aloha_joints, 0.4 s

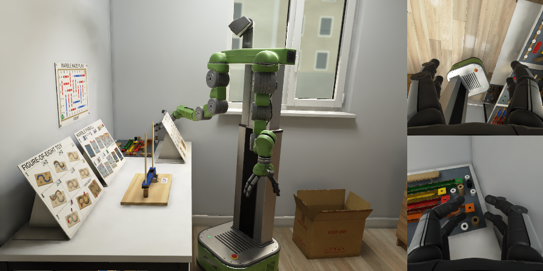R joints 92 -5 59 37 64 -67 47, 211 -792 878, 58 -57 -57, -70 -72 0, 36, tips 18 -26 146, 18 26 147, -18 26 147, -18 -26 146. L joints 50 -20 14 118 121 147 -133, 246 397 790, 0 0 -100, 91 -41 0, 126, tips 18 74 147, 18 -74 147, -18 -74 147, -18 74 147. Torso joints 703. Base. Camera 1231 1304 1350, -56 -80 -22, -82 57 4
[0.880, -0.342, 0.243, 2.056, 2.110, 2.559, -2.328, 1.00, 0.018, 0.074, 0.147, 0.018, -0.074, 0.147, -0.018, -0.074, 0.147, -0.018, 0.074, 0.147, 1.606, -0.080, 1.032, 0.639, 1.124, -1.172, 0.815, 0.29, 0.018, -0.026, 0.146, 0.018, 0.026, 0.147, -0.018, 0.026, 0.147, -0.018, -0.026, 0.146, 0.703, 0.000, 0.000, 0.000]

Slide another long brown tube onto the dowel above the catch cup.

[0.879, -0.342, 0.243, 2.056, 2.111, 2.559, -2.328, 1.00, 0.018, 0.074, 0.147, 0.018, -0.074, 0.147, -0.018, -0.074, 0.147, -0.018, 0.074, 0.147, 1.603, -0.075, 1.016, 0.635, 1.124, -1.156, 0.801, 0.29, 0.018, -0.026, 0.146, 0.018, 0.026, 0.146, -0.018, 0.026, 0.146, -0.018, -0.026, 0.146, 0.703, 0.000, 0.000, 0.000]
